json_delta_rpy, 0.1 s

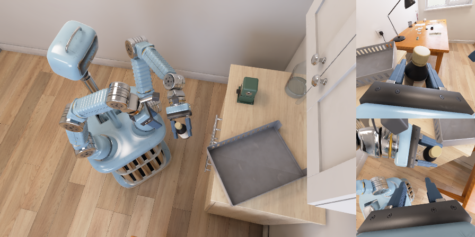R 307 151 1019, 22 36 -91, 97 -18 16, 50. L 404 217 968, 87 -39 -32, -47 -83 -28, 49. Camera 712 43 1895, -37 19 -91, 54 84 -4

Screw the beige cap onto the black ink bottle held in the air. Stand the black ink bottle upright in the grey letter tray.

{"right": {"position": {"x": 0.6, "y": 0.9, "z": -1.4}}, "left": {"position": {"x": 19.0, "y": 11.8, "z": 6.4}, "rotation": {"roll": -1.4, "pitch": 0.7, "yaw": 1.1}, "grip": 0.46}}
